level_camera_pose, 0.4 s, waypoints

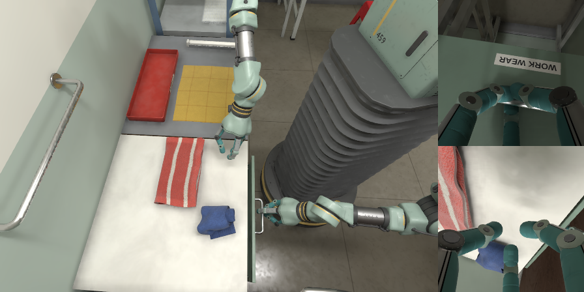R 27 697 362, -22 89 -41, 92 5 -38, 24, tips 0 -20 147, 17 10 146, -17 10 146. L 162 871 203, -64 75 17, 33 47 -82, 3, tips 0 7 143, 0 -3 144, -16 -9 152. Base. Camera 1556, -1 88 48, 100 1 0
R507674341478589459592505462024t500500500i500500500m500500500 L540718301436575517533547418003t500500500i500500500m500500500 B500500500

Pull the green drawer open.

Ri500500501m499500500 L567719299454587518539538416037t500481487i475518473m546526458
